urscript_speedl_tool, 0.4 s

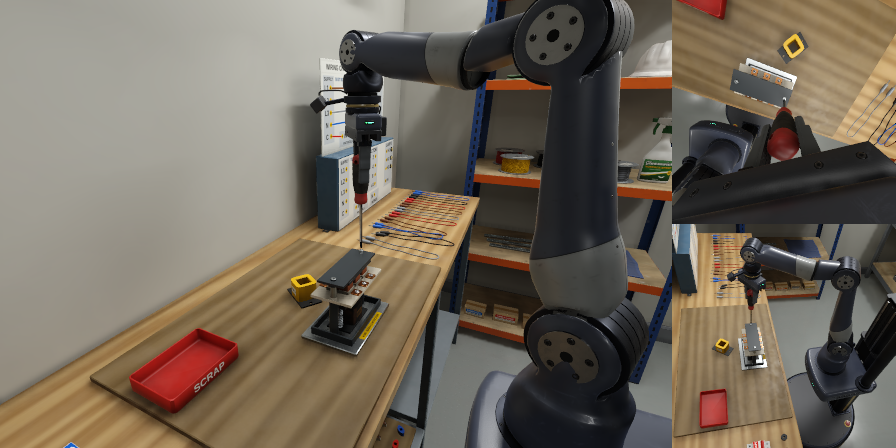R 50 163 703, 0 100 0, -17 0 99, 33. Base. Camera 489, 0 36 93, 100 1 0

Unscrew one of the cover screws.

speedl(in_tool([-0.001, 0.001, 0.024, 0.00, 0.00, 0.07]), a=5)
rq_move(255)
set_base([0.000, 0.000, 0.000])
